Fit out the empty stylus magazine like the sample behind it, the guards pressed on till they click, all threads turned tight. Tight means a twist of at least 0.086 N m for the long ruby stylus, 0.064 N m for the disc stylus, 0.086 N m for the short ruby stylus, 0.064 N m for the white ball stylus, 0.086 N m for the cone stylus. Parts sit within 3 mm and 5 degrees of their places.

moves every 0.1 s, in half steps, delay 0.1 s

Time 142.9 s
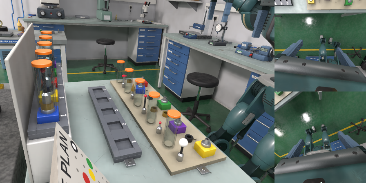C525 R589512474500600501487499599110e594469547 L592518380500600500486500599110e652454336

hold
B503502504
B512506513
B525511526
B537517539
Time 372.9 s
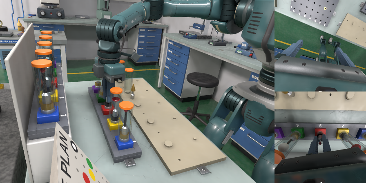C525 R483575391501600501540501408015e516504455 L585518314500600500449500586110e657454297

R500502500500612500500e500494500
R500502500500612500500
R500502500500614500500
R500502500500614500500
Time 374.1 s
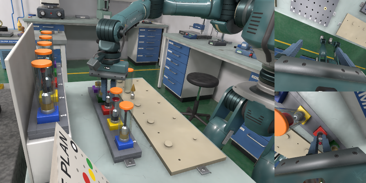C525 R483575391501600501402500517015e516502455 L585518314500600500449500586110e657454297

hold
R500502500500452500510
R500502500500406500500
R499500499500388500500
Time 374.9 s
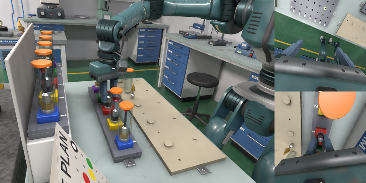C525 R483576391501600501444501417025e516504456 L585518314500600500449500586110e657454297

R500498500500386500500
R500500500500386500500
R500500500500388500500
R500500500500388500500
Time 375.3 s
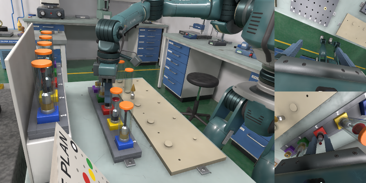C525 R483576392501600502524501403025e516505455 L585518314500600500449500586110e657454297

R500500500499386499500
R501500499499386499500e500498500
R500500500499388499500
R499500499499386501500
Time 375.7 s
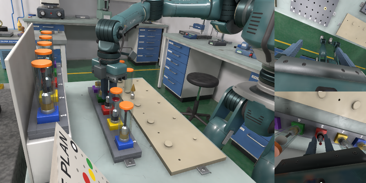C525 R483575391501600502588500452025e516504455 L585518314500600500449500586110e657454297

R500500500499386501500
R500500500500386500500
R500500500500388500500
R500500500499386499500
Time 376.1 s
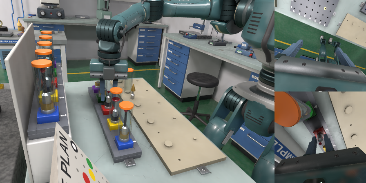C525 R483575391500600501595499532025e516505456 L585518314500600500449500586110e657454297

R500500500499386499500
R500500500500386500500e499496496
R500500500500388500500
R500498500500388500500
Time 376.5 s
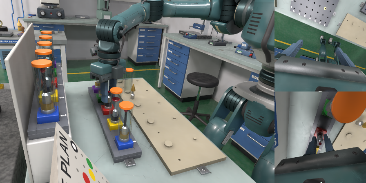C525 R483575391501600501540498592025e516505456 L585518314500600500449500586110e657454297

R500498500500386500500
R500500500500388500500
R500502500500388500500
R500500500500386500500
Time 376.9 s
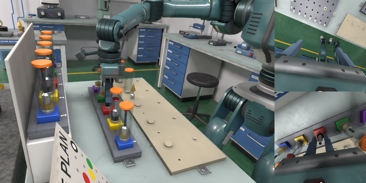C525 R483575391501600501459499591025e516505456 L585518314500600500449500586110e657454297

R500500500500394500486
R500500500500436500500
R500500500500488500500
R500500500500548500500
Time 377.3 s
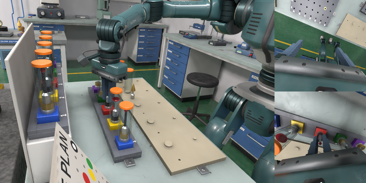C525 R483575391501600501422500563015e516506456 L585518314500600500449500586110e657454297

R500500500500590500500e499494496
R500500500500610500500
R500502500500614500500
R499502501500612500500
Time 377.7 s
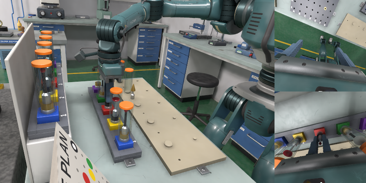C525 R483575391501600501484499599015e516505456 L585518314500600500449500586110e657454297

R499502501500612500500
R499502501500614500500
R499502501500612500500
R499502501501612499500
